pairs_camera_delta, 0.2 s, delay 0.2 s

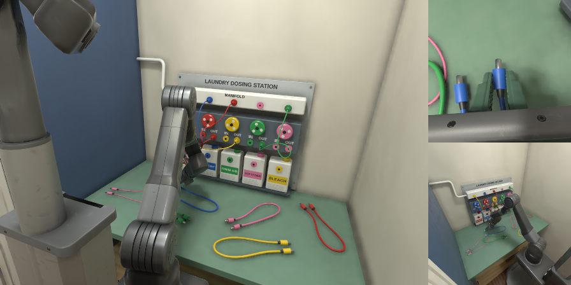R -191 208 1222, -55 50 67, 66 -24 72, 16. Base. Camera 663, 4 -94 -35

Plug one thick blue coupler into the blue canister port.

position x=-18 y=-5 z=-71 rotation rx=-0.8 ry=+2.5 rz=+0.7 grip=-16 | base forward=+0 left=+0 turn_left=+0.0
